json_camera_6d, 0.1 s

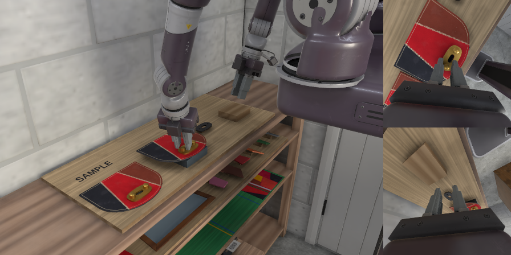R 157 -114 1135, -27 92 28, 50 38 -78, 27. L -23 43 936, 11 68 72, 95 13 -27, 21. Base. Camera 539, -1 -89 -46
{"right": {"position": [0.157, -0.114, 1.135], "rotation": [0.823, 0.065, 0.564, 0.500, 0.385, -0.776], "gripper": 0.027}, "left": {"position": [-0.023, 0.043, 0.936], "rotation": [0.279, -0.721, 0.635, 0.954, 0.129, -0.272], "gripper": 0.021}, "base": [0.000, 0.000, 0.000]}

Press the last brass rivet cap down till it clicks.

{"right": {"position": [0.158, -0.114, 1.135], "rotation": [0.823, 0.065, 0.564, 0.500, 0.385, -0.776], "gripper": 0.027}, "left": {"position": [-0.022, 0.037, 0.936], "rotation": [0.279, -0.721, 0.634, 0.953, 0.130, -0.272], "gripper": 0.021}, "base": [0.000, 0.000, 0.000]}
